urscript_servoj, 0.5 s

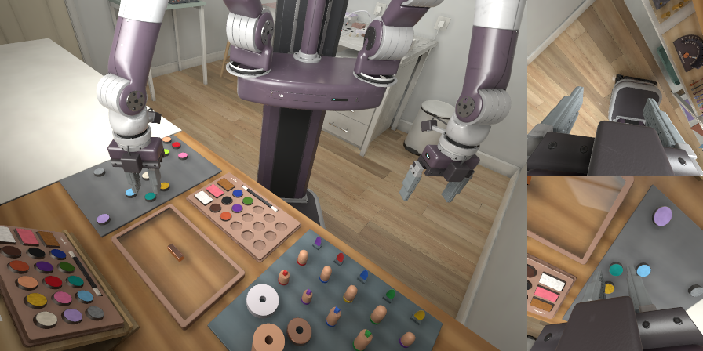R joints 32 34 29 87 0 31 -32, 410 -410 795, -1 0 -100, -1 -100 0, 35. L joints 8 27 24 102 0 27 -8, 430 237 825, 0 0 -100, 0 -100 0, 94. Torso joints 635. Base. Camera 901 -189 1265, -76 7 -65, 2 100 8
servoj([0.5648, 0.5906, 0.4986, 1.5103, -0.0013, 0.5492, -0.5561]) # right
rq_move(159) # right
servoj([0.1313, 0.4672, 0.4177, 1.7796, 0.0005, 0.4774, -0.1318]) # left
rq_move(0) # left
set_torso([0.635])
set_base([0.000, 0.000, 0.0000])

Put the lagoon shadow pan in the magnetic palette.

servoj([0.5651, 0.6560, 0.5206, 1.4785, -0.0026, 0.4930, -0.5549]) # right
set_base([0.000, 0.000, -0.0001])
